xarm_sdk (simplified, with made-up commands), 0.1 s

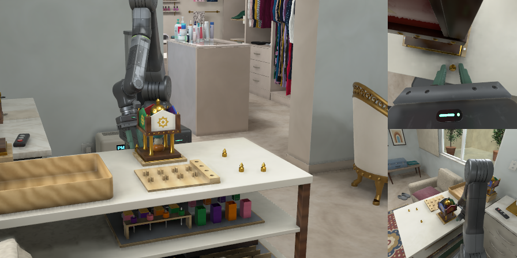R 359 -209 26, 37 6 -93, 17 -99 0, 30. Base. Camera 2105 -822 564, -87 43 -25, 44 90 0
arm.set_servo_cartesian([359.4, -209.2, 26.4, -180.0, -22.0, 9.8])
arm.set_gripper_position(234)
base.move(0.0, 0.0, 0.0)

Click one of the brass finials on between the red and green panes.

arm.set_servo_cartesian([359.7, -208.9, 27.0, -180.0, -22.0, 9.8])
arm.set_gripper_position(2)
base.move(-0.1, 0.0, 0.0)
